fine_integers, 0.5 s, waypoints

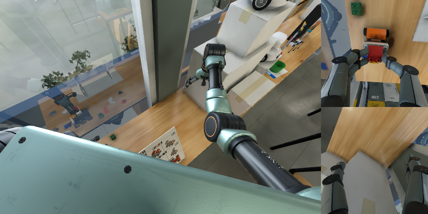R 615 -90 334, 0 0 -100, 0 100 0, 126, tips 0 -75 146, 12 74 147, -12 74 147. L 167 429 139, 1 2 -100, -64 -77 -3, 26, tips 0 23 145, 12 -20 147, -12 -20 146. Base. Camera 117 18 928, 47 11 -87, 24 -97 0
61467,-9001,33414,-6,-31394,22,12610,0,-7490,14558,1152,7365,14673,-1151,7365,14673,16731,42867,13874,-29315,10546,-98,2560,0,2264,14518,1152,-1992,14661,-1151,-2021,14637,0,0,0

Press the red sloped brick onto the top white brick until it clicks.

61463,-9034,33404,-6,-31399,13,12610,0,-7487,14560,1151,7360,14675,-1152,7360,14675,16779,42863,12573,-29346,10485,-92,1014,0,349,13713,1151,-483,14144,-1151,-617,14133,-18,1,1
